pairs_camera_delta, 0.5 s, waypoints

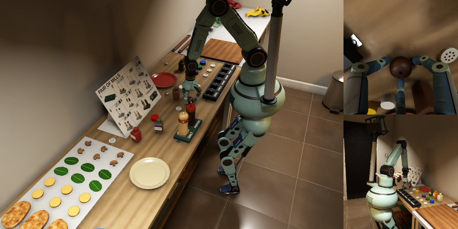R 111 -95 1827, 1 78 62, -100 6 -5, 58, tips 0 -36 147, 33 19 147, -32 19 146. Base. Camera 1088, -1 -78 -63

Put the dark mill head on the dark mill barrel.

position x=+1 y=+1 z=+1 rotation rx=+0.0 ry=-0.1 rz=+0.1 grip=-25 thumb thumb_x=+0 thumb_y=+11 thumb_z=+0 index index_x=-7 index_y=-4 index_z=+0 middle middle_x=+7 middle_y=-5 middle_z=+0 | base forward=+0 left=+0 turn_left=+0.0
